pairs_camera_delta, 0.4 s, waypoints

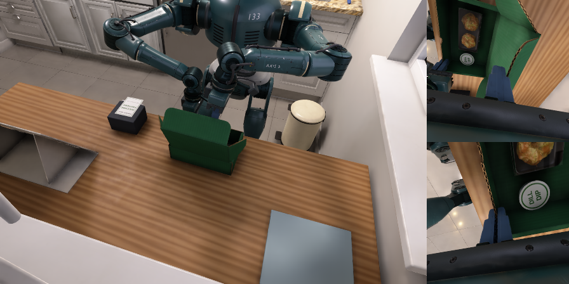R -80 -85 1074, -4 68 73, -31 69 -66, 2. L 4 -68 803, -18 69 70, -30 64 -71, 0. Base. Camera 1621, 3 -66 -75

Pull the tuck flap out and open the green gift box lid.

R: position x=+0 y=+0 z=+0 rotation rx=+0.0 ry=-0.5 rz=-0.6 grip=-2 | L: position x=-17 y=+49 z=-30 rotation rx=+0.8 ry=-0.2 rz=-0.7 grip=+1 | base forward=+0 left=+0 turn_left=+0.0
